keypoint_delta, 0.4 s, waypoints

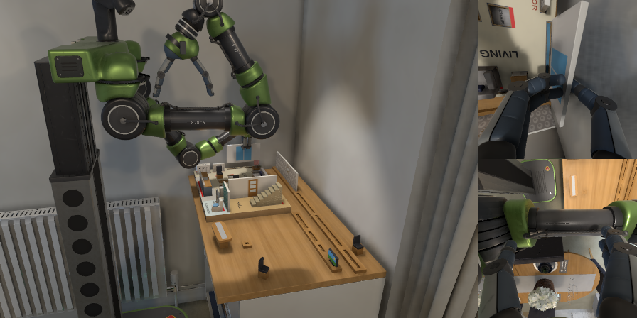R -150 196 988, 0 100 0, 97 0 22, 126, tips 0 -75 146, 12 74 147, -12 74 147. L 34 636 1745, -8 95 30, -21 -31 93, 2, tips 0 21 147, 12 3 136, -12 3 136. Base. Camera 1636, 0 37 93, 100 -1 0

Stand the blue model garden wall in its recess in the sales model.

R500500500500500499500500499 L500521499502502496500499505t500487496i500507496m500507495 B500500500
